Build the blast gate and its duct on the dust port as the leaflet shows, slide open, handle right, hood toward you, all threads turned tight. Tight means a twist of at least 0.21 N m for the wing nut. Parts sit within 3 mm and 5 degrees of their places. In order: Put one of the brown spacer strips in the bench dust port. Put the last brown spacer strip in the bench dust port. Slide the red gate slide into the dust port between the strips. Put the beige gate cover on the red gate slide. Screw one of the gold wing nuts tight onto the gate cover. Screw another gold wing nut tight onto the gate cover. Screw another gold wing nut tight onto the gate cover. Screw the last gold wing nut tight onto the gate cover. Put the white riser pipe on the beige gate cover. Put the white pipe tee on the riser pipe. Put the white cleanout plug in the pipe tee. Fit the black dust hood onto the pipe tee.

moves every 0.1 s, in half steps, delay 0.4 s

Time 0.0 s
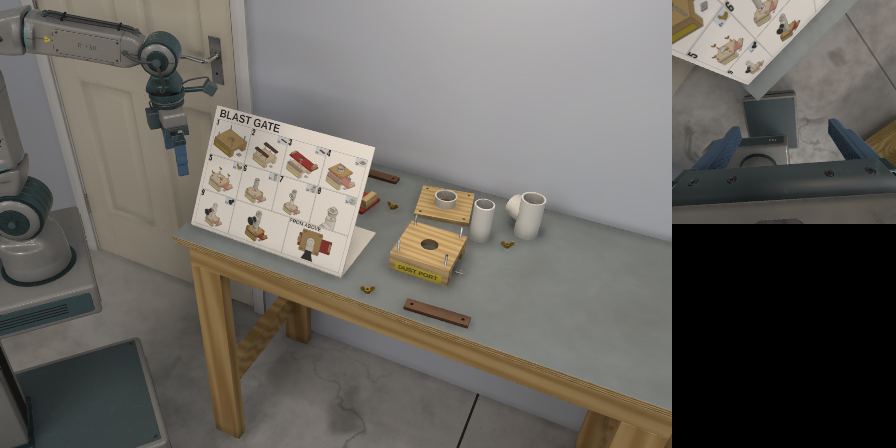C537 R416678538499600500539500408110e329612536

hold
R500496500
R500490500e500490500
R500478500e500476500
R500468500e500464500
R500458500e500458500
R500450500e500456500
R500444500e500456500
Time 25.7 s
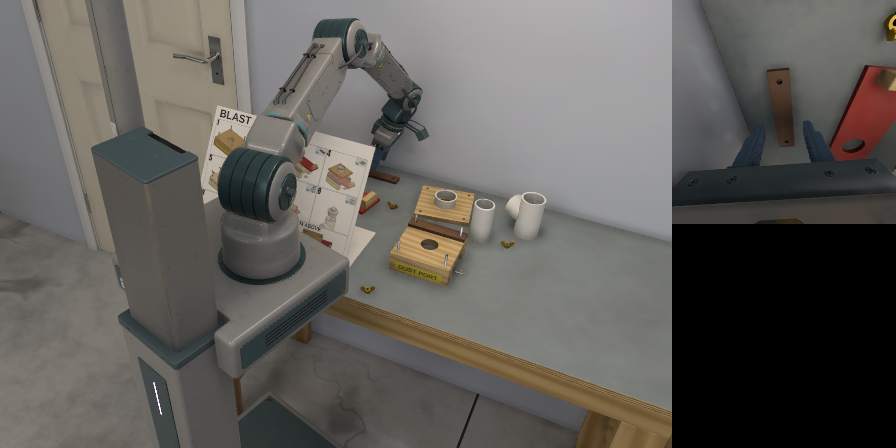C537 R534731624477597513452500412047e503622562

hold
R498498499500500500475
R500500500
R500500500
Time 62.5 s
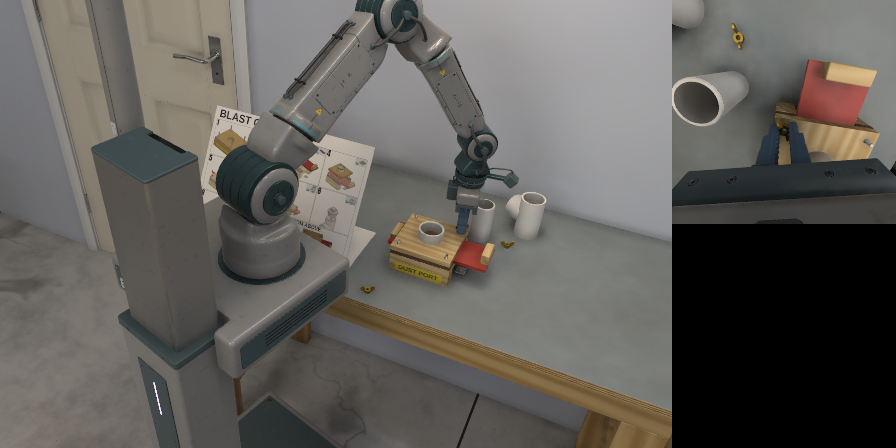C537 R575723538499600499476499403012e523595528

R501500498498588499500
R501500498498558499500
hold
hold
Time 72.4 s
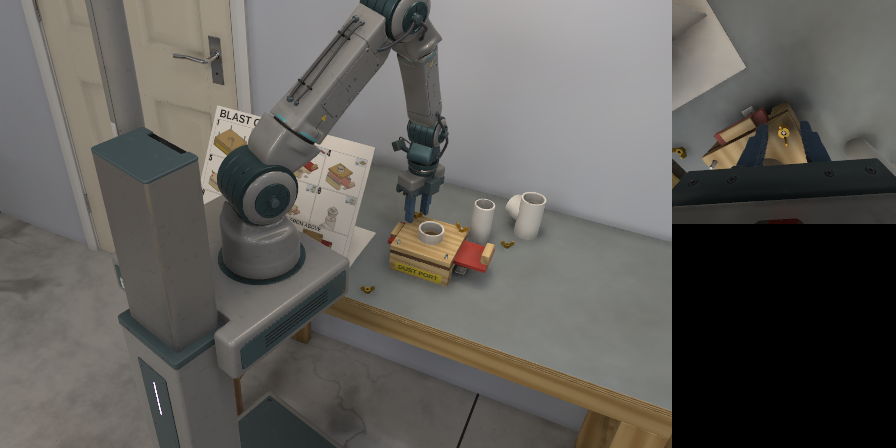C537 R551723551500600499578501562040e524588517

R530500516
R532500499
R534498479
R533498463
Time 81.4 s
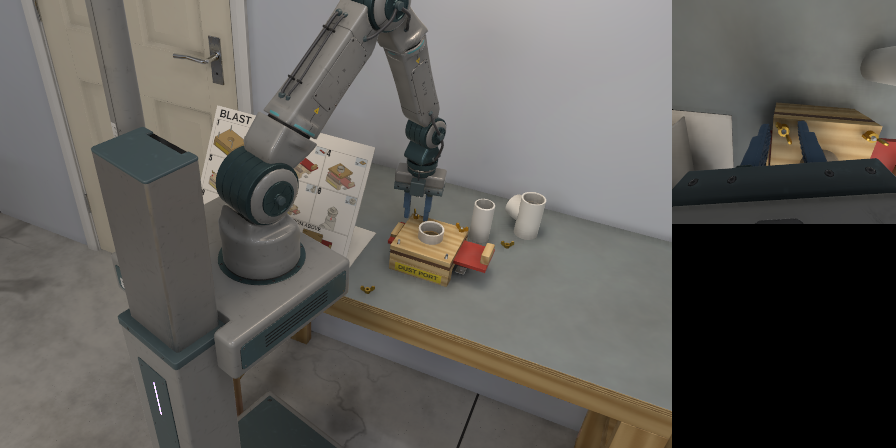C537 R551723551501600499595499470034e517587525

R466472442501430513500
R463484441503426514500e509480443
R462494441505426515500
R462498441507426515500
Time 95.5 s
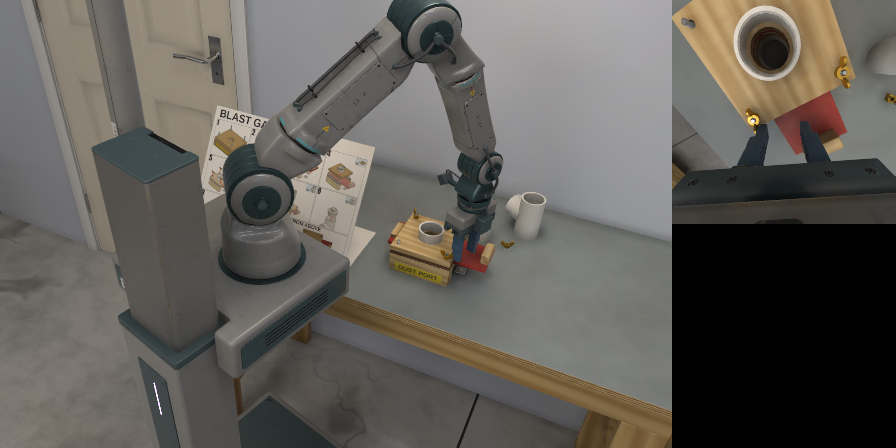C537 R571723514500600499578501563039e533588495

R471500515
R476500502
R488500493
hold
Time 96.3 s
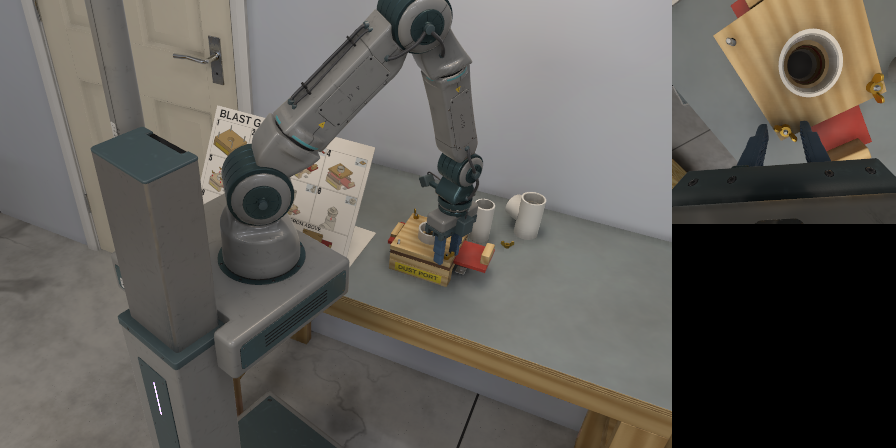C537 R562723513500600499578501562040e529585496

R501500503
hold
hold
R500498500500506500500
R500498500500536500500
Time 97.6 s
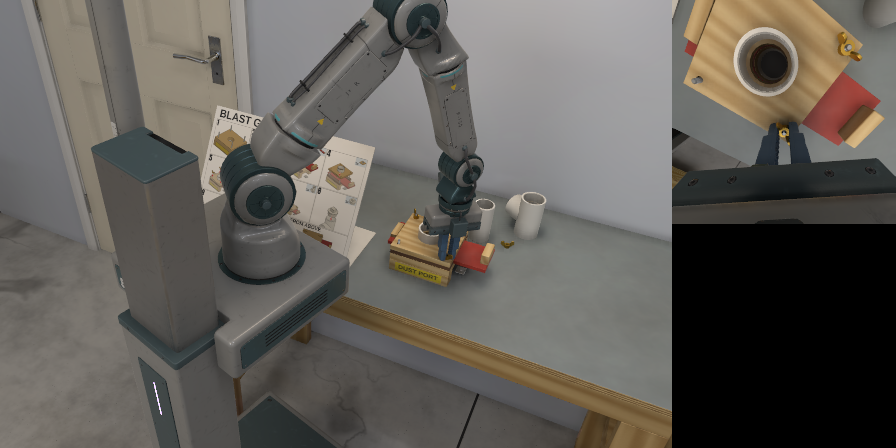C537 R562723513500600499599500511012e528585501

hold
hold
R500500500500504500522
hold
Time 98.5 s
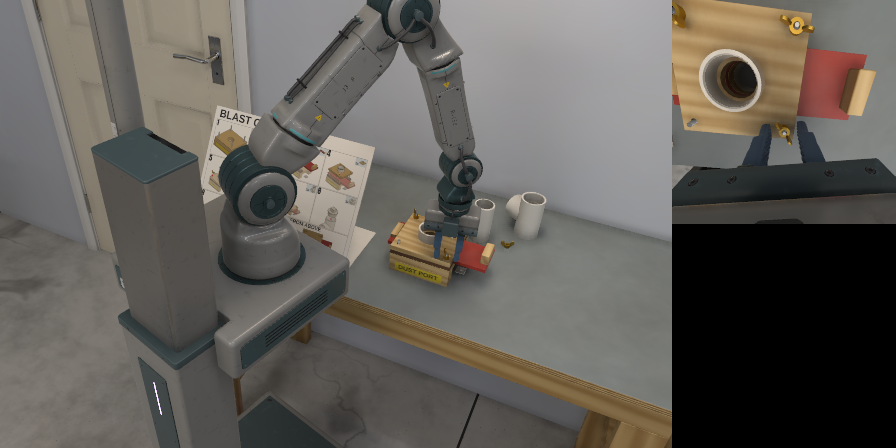C537 R562723513500600499596500471034e526585505

R507456505502498501500
R531446520511496500500
R559454537520492499504
R580470549527490497500
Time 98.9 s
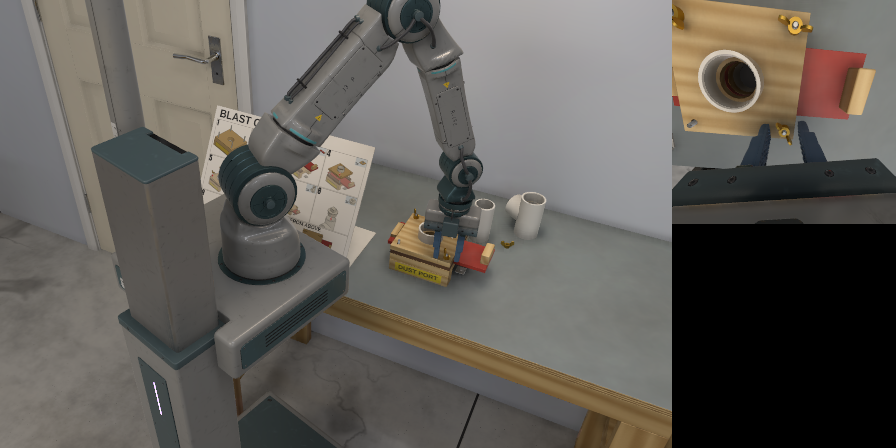C537 R562723513500600499595500470034e526585506

R589484557530488494505
R593498561532488495500
R593510559532488495503
R590526556533488493500
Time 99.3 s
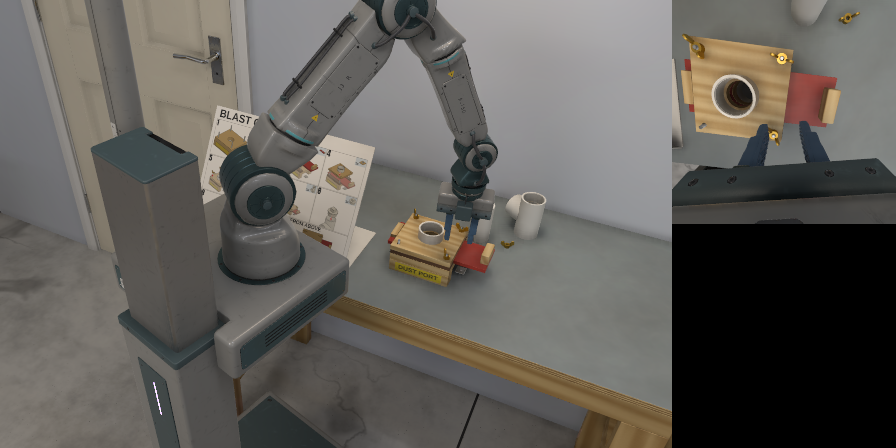C537 R570713519501600509597502474038e523581500

R585540553531488492500
R577554551528490494500
R567560544524492492500
R547556535517496494500
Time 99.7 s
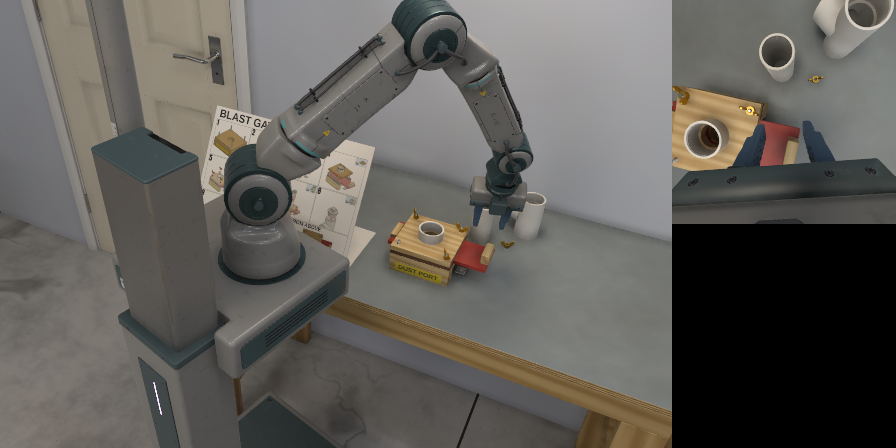C537 R589713531502595530599503483046e535589490

R528546523510498495500
R510528512
R503512503503500499500
hold
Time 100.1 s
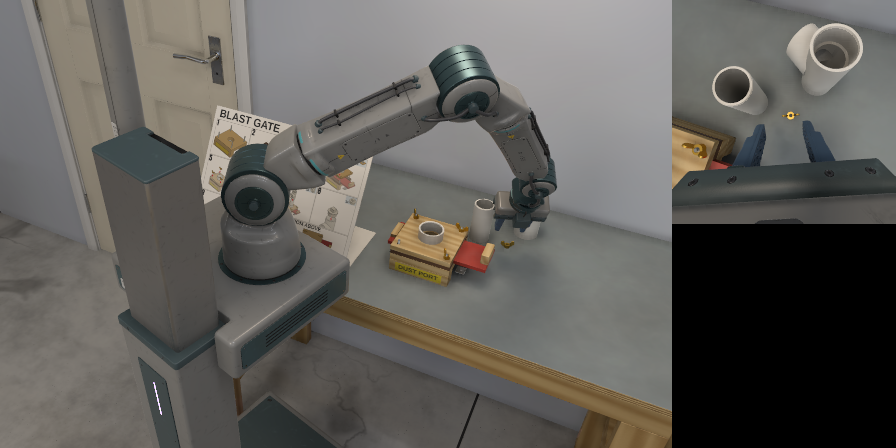C537 R605724540504588547600501491046e549607481

hold
R496524509497500501500
R495548518
R495556519
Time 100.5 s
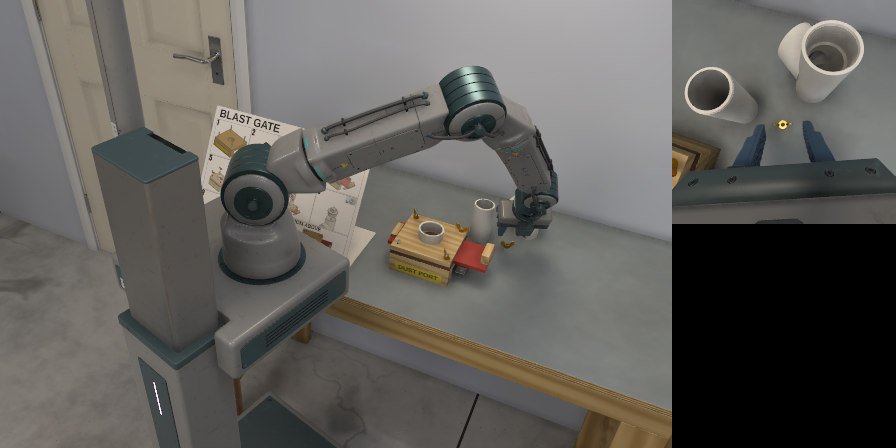C537 R607729543504587550600500491046e553615480

R499546515
R500524506500502500500
R499508502
hold
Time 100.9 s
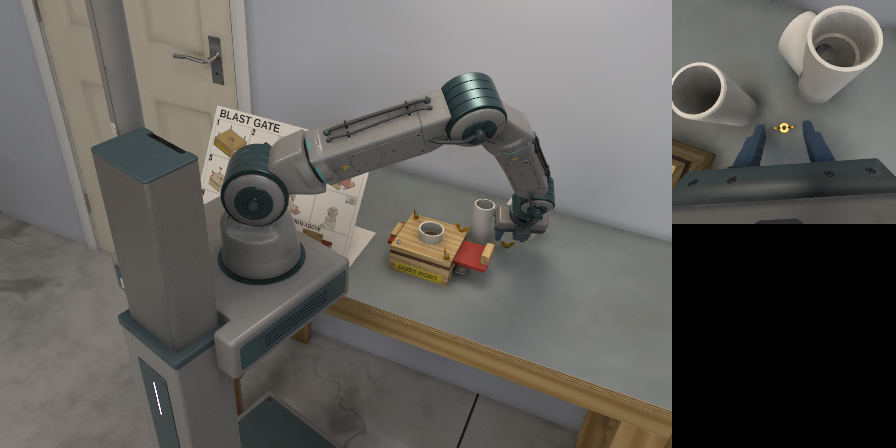C537 R606735545504587549600500491046e554619482

R500500500500500500480
hold
hold
hold
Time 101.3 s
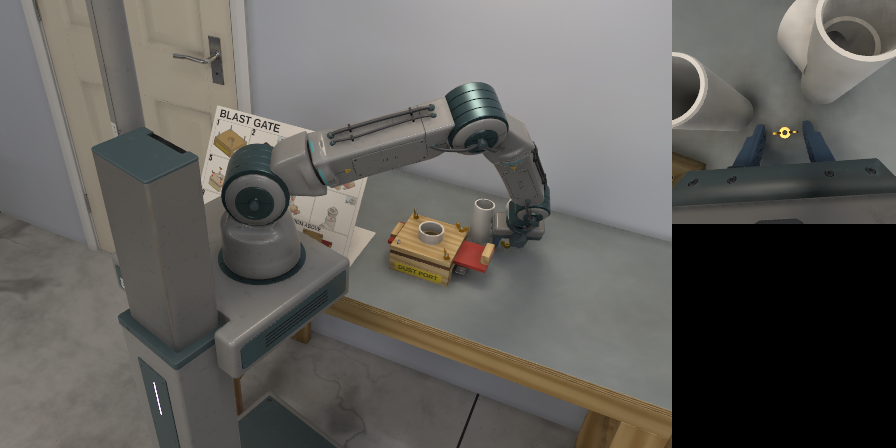C537 R606740546504587549600501491046e556623483

hold
R500500500500500500493
R500500500500500500504
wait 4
R505480493
R513464482
R532464454e494482483
R550478431
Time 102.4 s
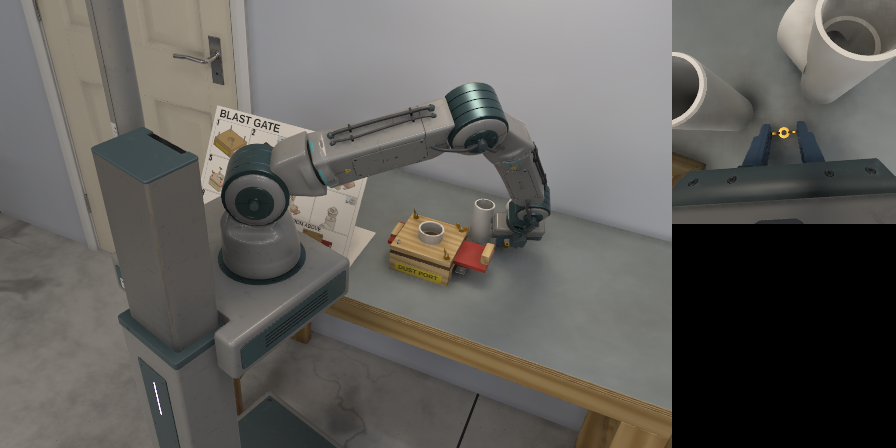C537 R606740546504587549600501491032e556623483

R559486418
R559490418
R552504430
R539520447
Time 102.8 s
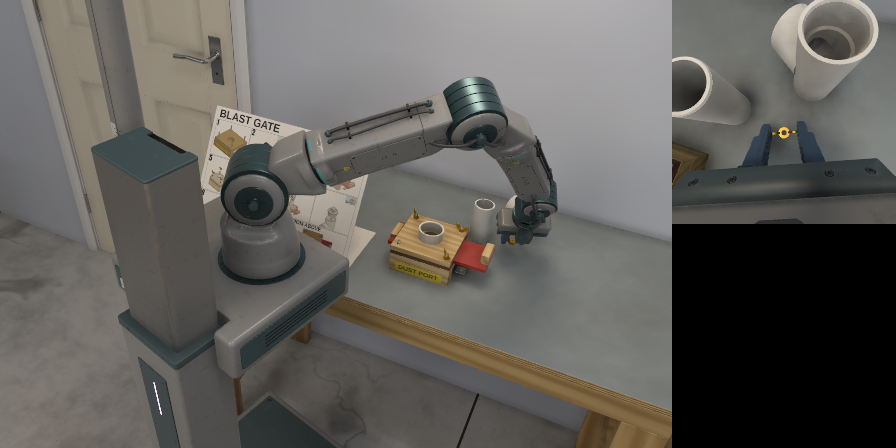C537 R609735542504587549600500491032e555620481

R523532468
R509532488
R500526500
R499520502
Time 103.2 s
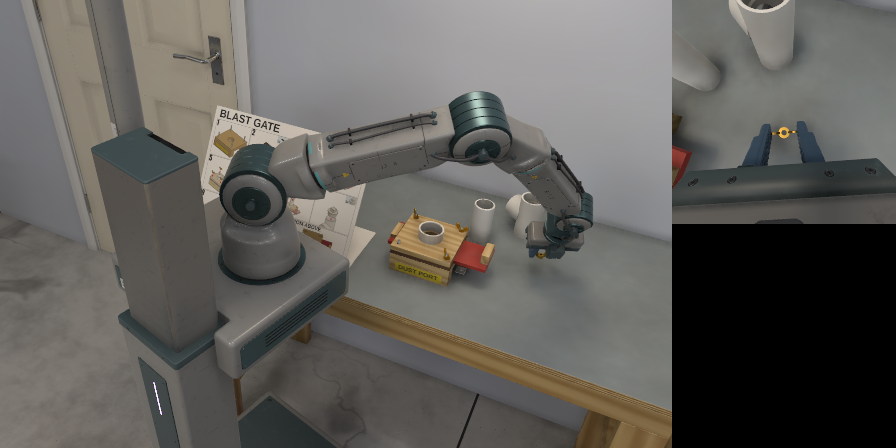C537 R621733526504587549600501491032e556625474

hold
hold
R500504500500500500514
hold
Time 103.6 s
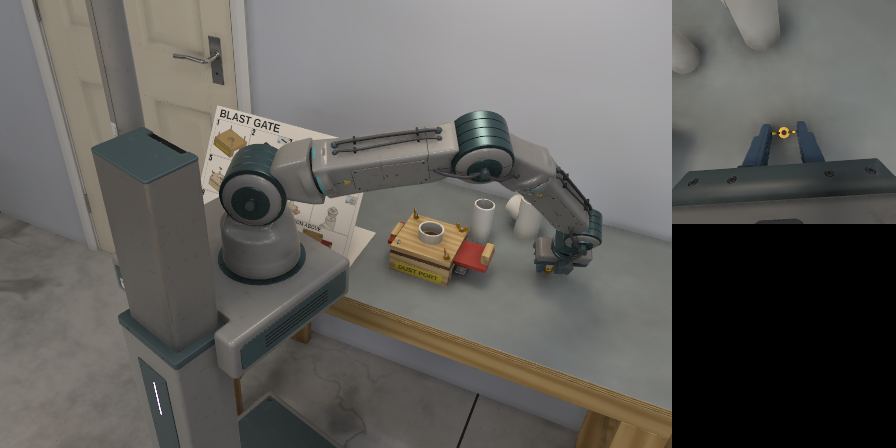C537 R624739522504587549600501491032e558631472

hold
hold
hold
hold
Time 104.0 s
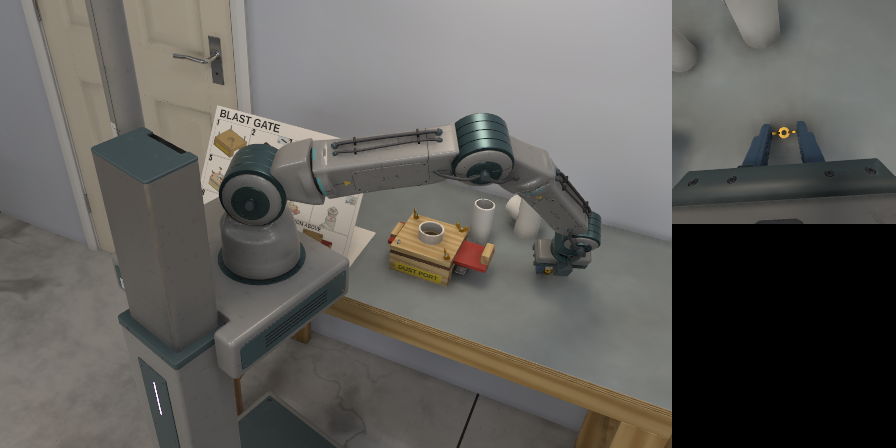C537 R624740522504587549600501491033e558632472

R500482500
R500464500499504502500
R500456500493520512500
R499466502487540523500
R500476504483554528500
R500486500480560529500
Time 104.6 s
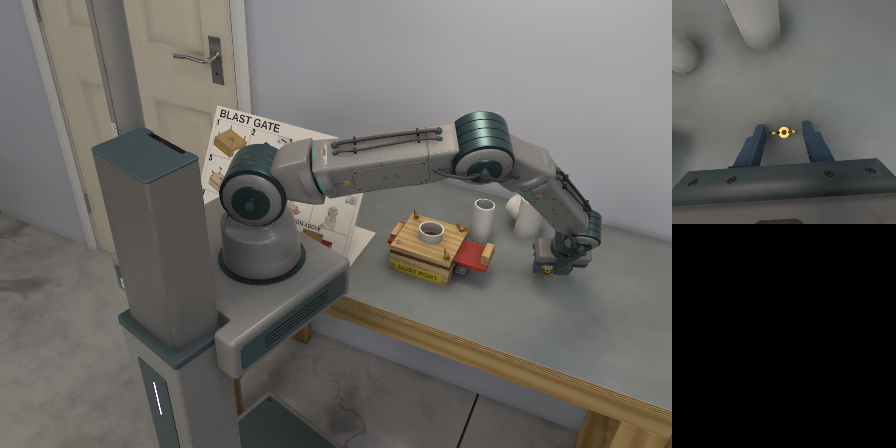C537 R624738522504587549600501490046e558631472

R498490499479562526500
R500492500478564524500
R500494500479566522500
R499494497480566520500
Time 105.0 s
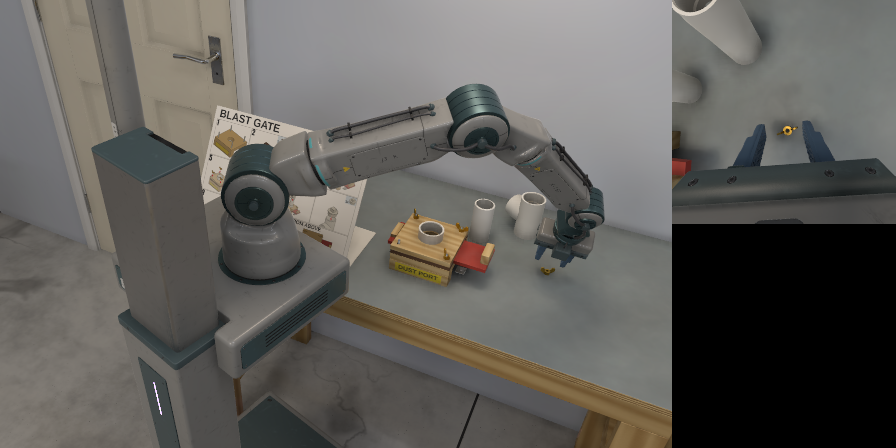C537 R624731522504592539591513461046e556623480

R499496497478566517500
R500496500477566515500
R500496500479568511500
R498498499480566507488
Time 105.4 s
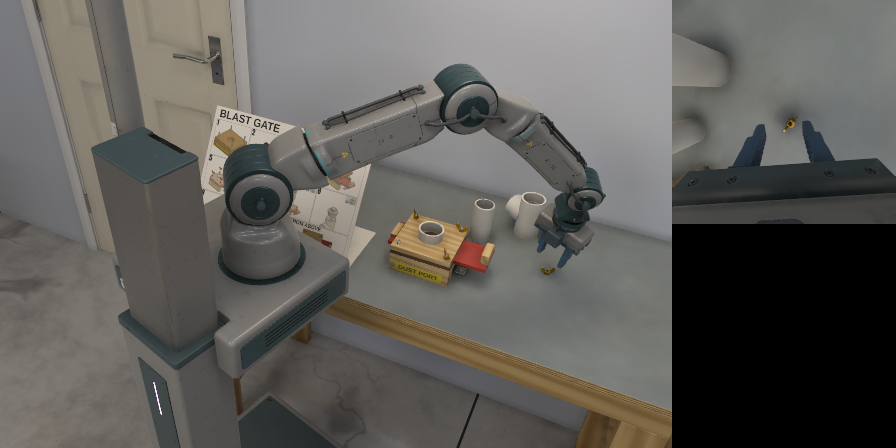C537 R624730521502597524560518422046e553620495

R499506497481556506500
R500516500486542503500
R500514500493524502500
hold
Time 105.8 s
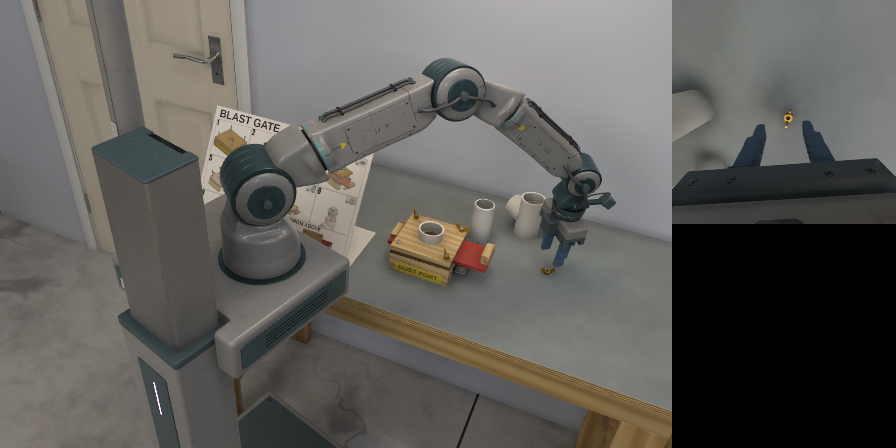C537 R624729521501600508515508401046e551621508

hold
hold
hold
hold
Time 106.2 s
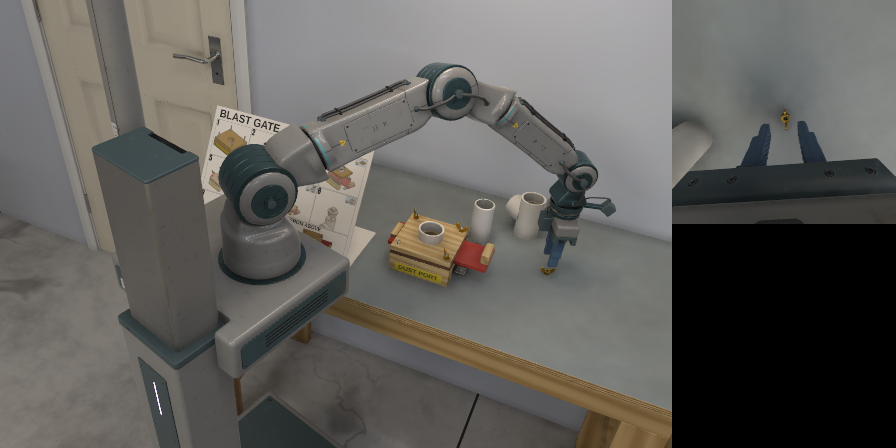C537 R624731521499600500489499401034e550626515

R501522498498498499500
R501544496
R500554496
R501542498
R500524500
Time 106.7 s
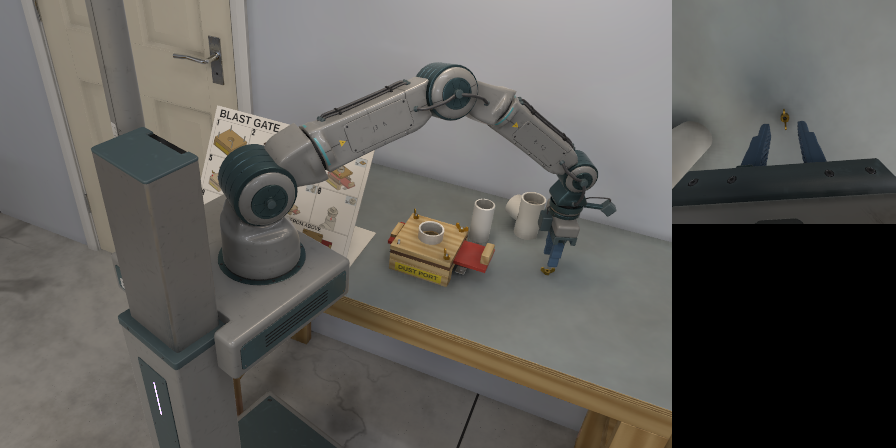C537 R624731521500600500490499401034e550626515

hold
hold
R500500500500498500466
hold
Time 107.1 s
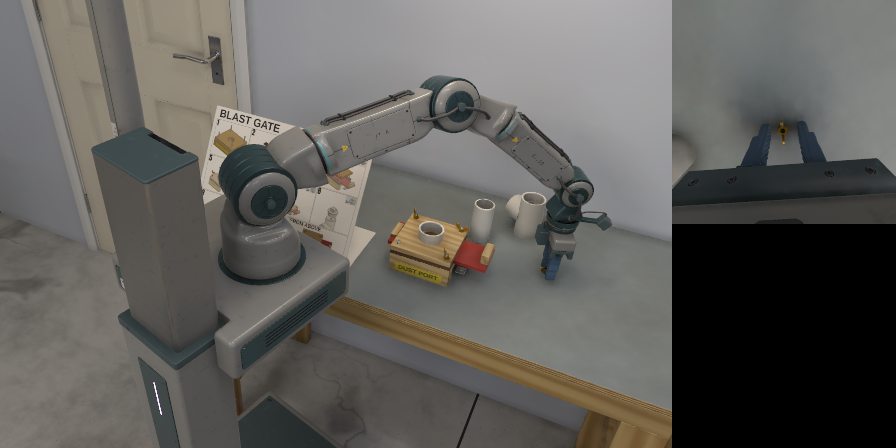C537 R624740520500600499491499400034e551632515

hold
hold
hold
hold
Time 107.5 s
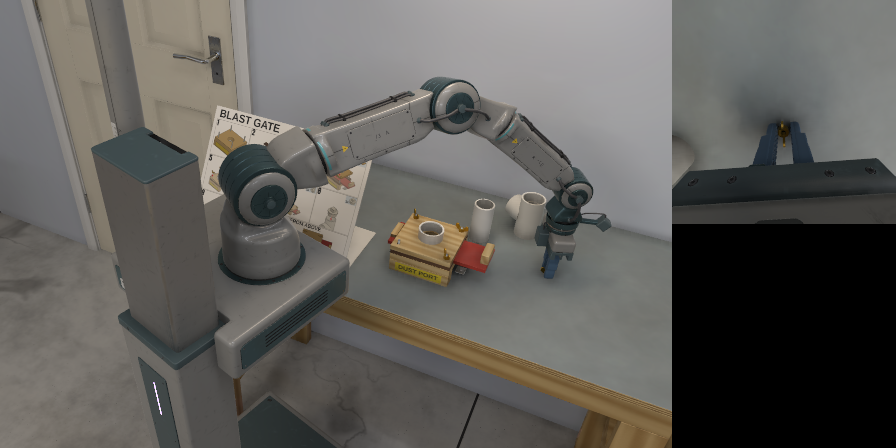C537 R624741520500600499491499400012e552633515

R493478502500498500500
R481454504500492500500
R455434506500480500500
R431432506500468500500e454402515
R418428507499462502500e444396511
R413428510499462502500e442398501
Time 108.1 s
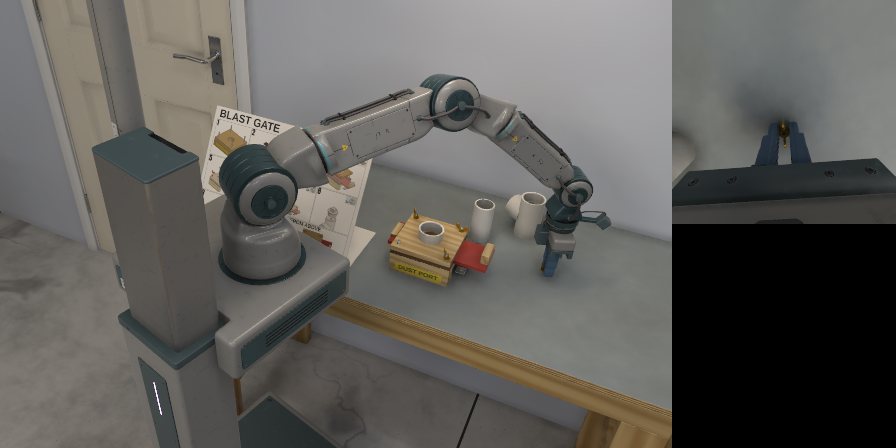C537 R623738520500600499493499400012e551631515

R410434511499460502500
R405442509499456502500
R398454510499452502500
R393466511497452501500
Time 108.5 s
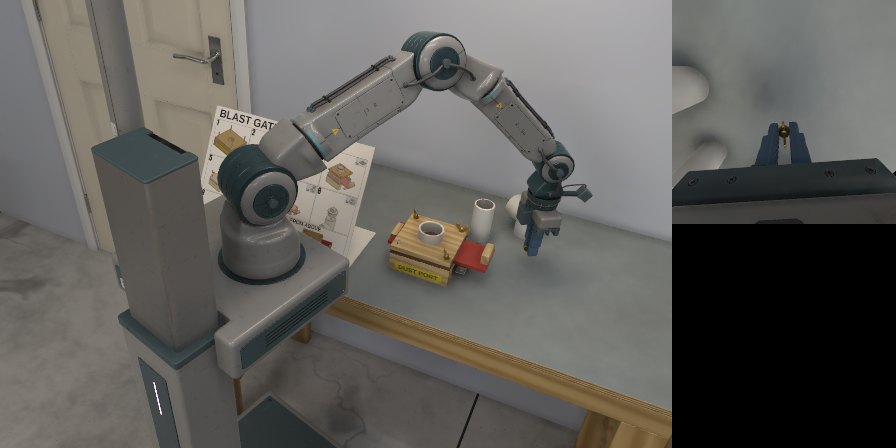C537 R611726522500600499511499401012e543612517

R391482512499450502500
R391492512499450502500
R389498511499450502500
R388500513500450500500
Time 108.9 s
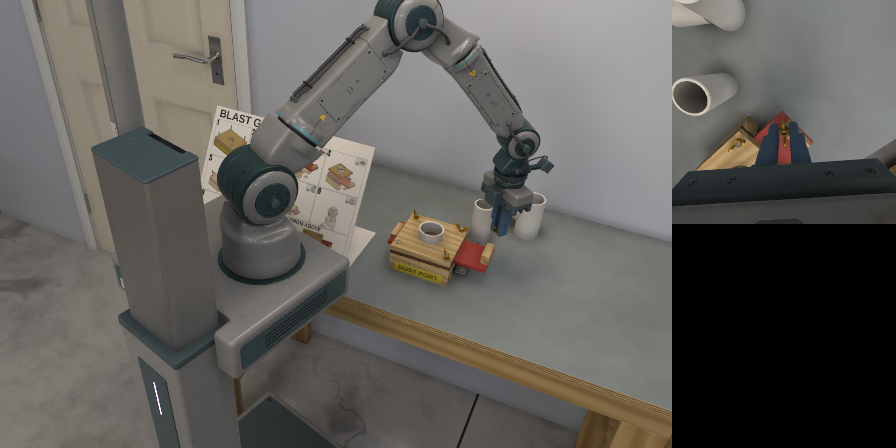C537 R589713524500600499545499411012e530593515

R388500513500448500500
R391502512499448502500
R393508511499452502500
R404520511500458500500
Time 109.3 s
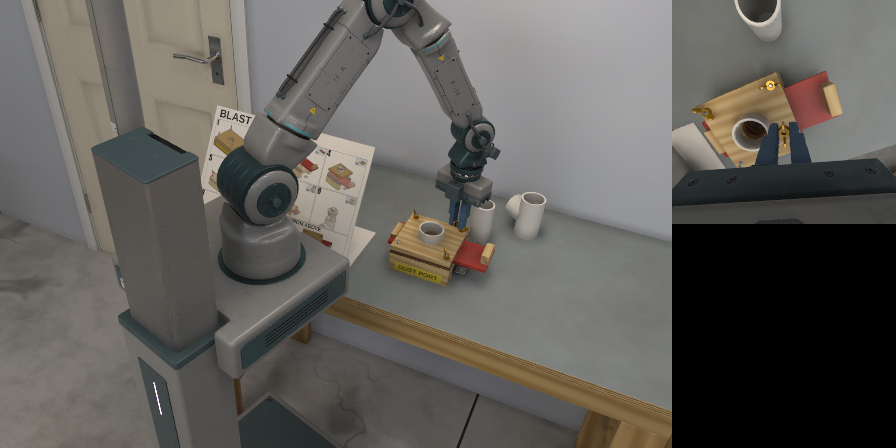C537 R566711527500600499574499433012e519582513

R440534507500472500500
R478544502
R500532500
hold
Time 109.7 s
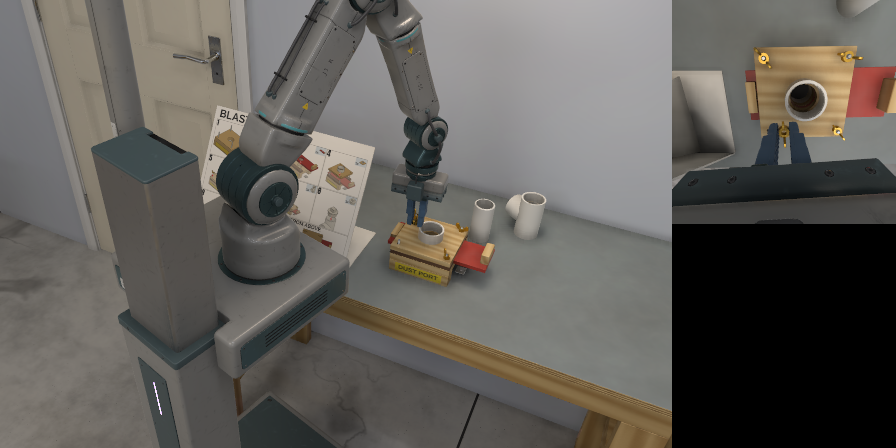C537 R543712529500600499593499463012e509575512

R498500499
hold
R501502498
R497502484502502501500
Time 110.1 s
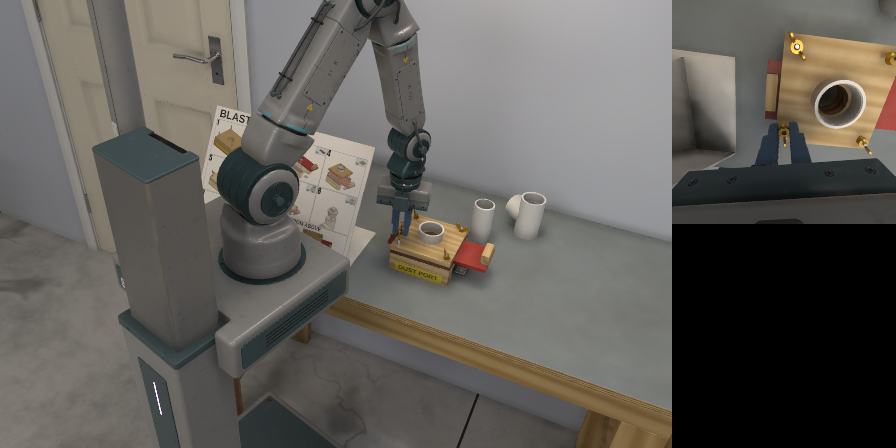C537 R539719530500600499596499471012e511578515

R495504473502504501500
R496508477
R497512490
R498514499
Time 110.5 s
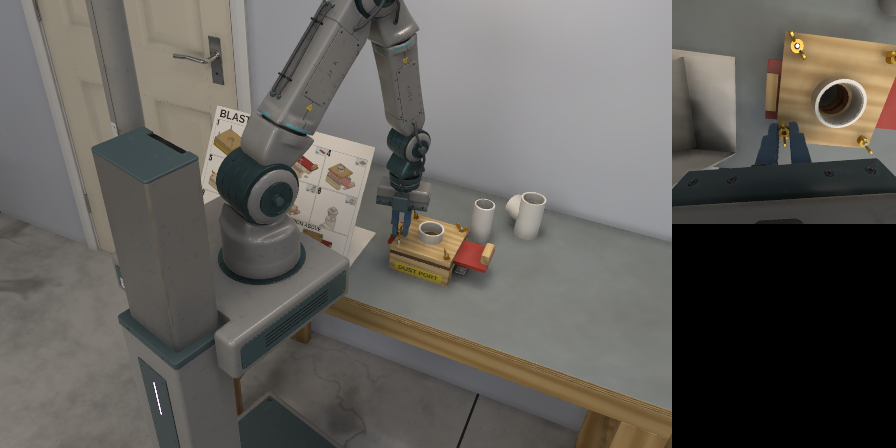C537 R538719530500600499596499471012e512578515

R500514500
R500510500
hold
hold
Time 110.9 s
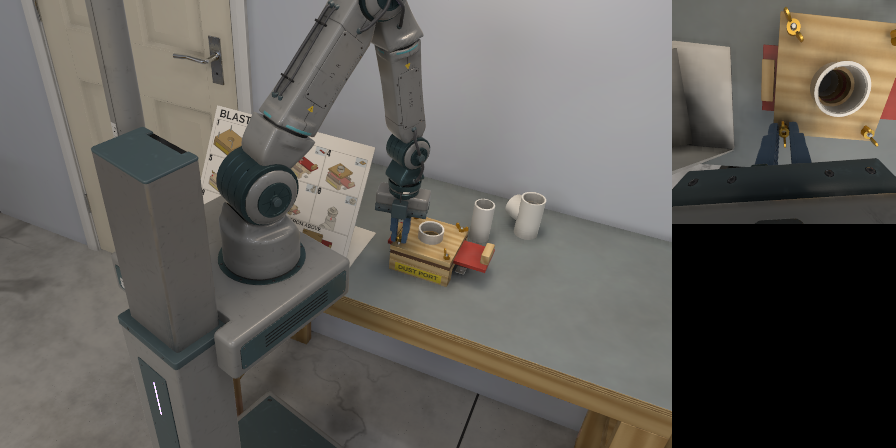C537 R537721526500600500595500469012e514579513

R498504499499546502500
R498504499499584502528
R498504499499568502500
R500504500500530500500
R503500499
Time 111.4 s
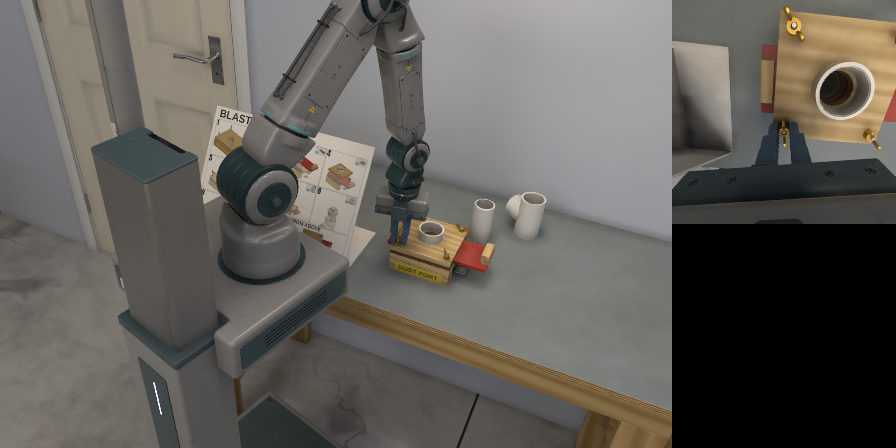C537 R538723526500600500595500469012e515580514

R504498500
R519498505
R537498510
R540500502499500502500
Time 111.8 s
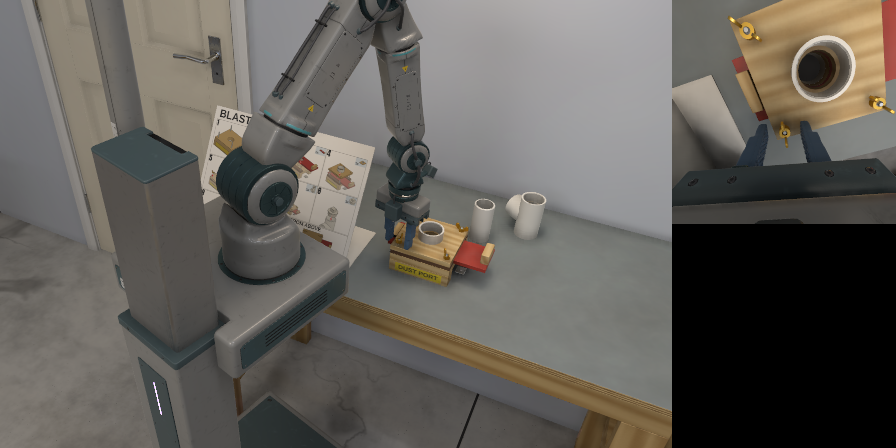C537 R537723526500600499575500434040e514580516

R534500489
R527500478
R523500474
R506500468
